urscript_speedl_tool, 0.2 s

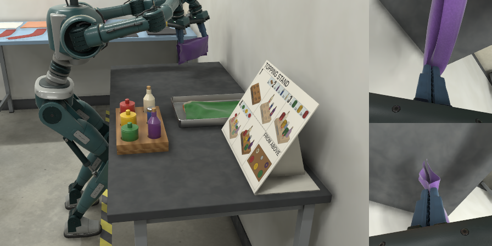R -16 468 2037, 13 98 16, -76 -1 65, 2. L 108 469 2188, 34 94 2, -70 24 67, 2. Base. Camera 1448, 0 41 91, 100 -1 0

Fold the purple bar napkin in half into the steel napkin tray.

speedl(in_tool([-0.014, 0.042, -0.005, 0.09, -0.10, 0.46]), a=5) # right
rq_move(249) # right
speedl(in_tool([-0.009, -0.047, 0.006, 0.28, -0.03, 0.47]), a=5) # left
rq_move(247) # left
set_base([0.000, 0.000, 0.00])
